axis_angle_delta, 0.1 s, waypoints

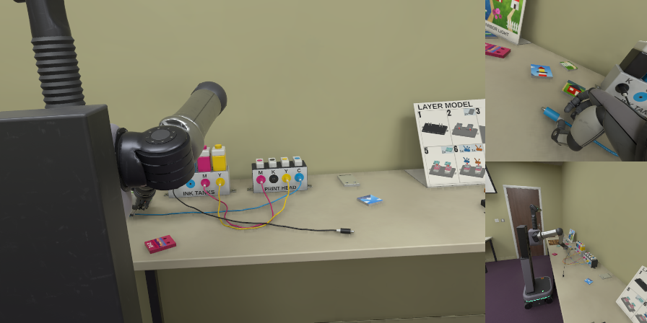R 490 58 10, 3 47 -88, 100 -7 0, 9, tips 15 24 91, 15 54 92, 5 37 63, -8 34 55. Base. Camera -614 -314 490, 96 1 -29, 0 -100 -6

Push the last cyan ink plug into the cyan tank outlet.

position: 0.0 0.0 -1.0; rotation: -0.71 -0.07 -0.70 0.7; gripper: 1.0; thumb: 0.0 0.0 0.0; index: 0.0 0.0 0.0; middle: 0.0 0.0 0.0; ring: 0.0 0.0 0.0
base: 0.0 0.0 0.0
